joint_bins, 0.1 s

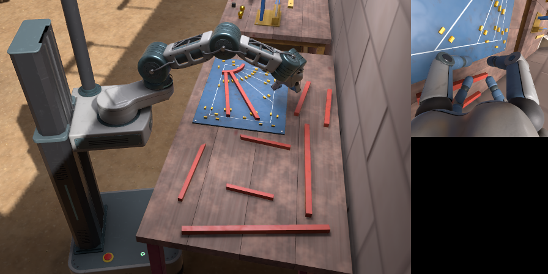R joints -23 40 59 61 -62 39 6, 736 162 90, 19 66 -73, 83 28 48, 49, tips 0 -34 157, 35 0 157, 0 34 157, -34 0 157. Torso joints 575. Base. Camera 242 -1156 980, 9 74 -66, 99 -12 0

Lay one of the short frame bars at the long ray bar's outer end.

137 115 136 115 133 125 138 79 128 128 128 128 128 128 128 128 128 128 128 128 128 128 128 128
